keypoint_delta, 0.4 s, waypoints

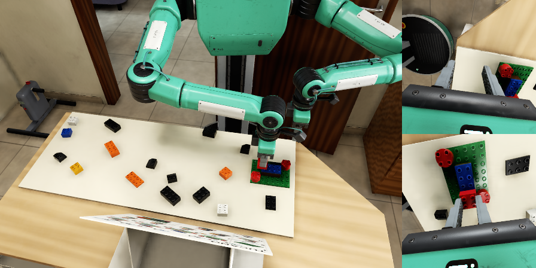R 164 793 616, -1 100 0, -19 0 -98, 25. L 288 786 728, 0 100 -1, -21 -1 -98, 52. Base. Camera 877, -4 73 68, 100 5 0

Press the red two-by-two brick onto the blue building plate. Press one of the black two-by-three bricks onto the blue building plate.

R498504501496500475505500523 L500500499500501502500499502 B500500500
